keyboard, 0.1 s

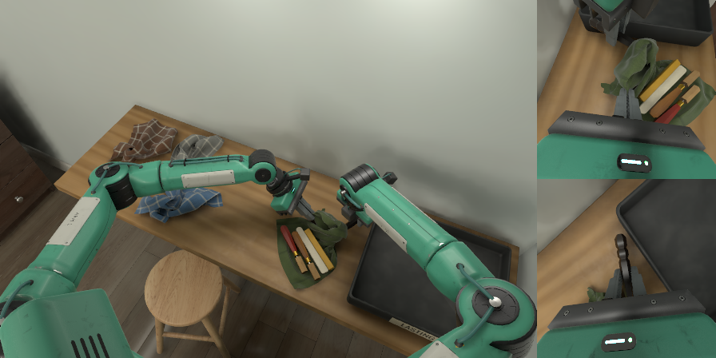R 247 878 515, 18 98 12, 61 -1 -79, 18. L 119 883 532, 64 74 -23, -42 8 -90, 2. Base. Camera 927, 0 80 60, 100 0 0

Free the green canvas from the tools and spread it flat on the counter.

R> r2 s2 e3 l1 x17 L> a1 w1 x2
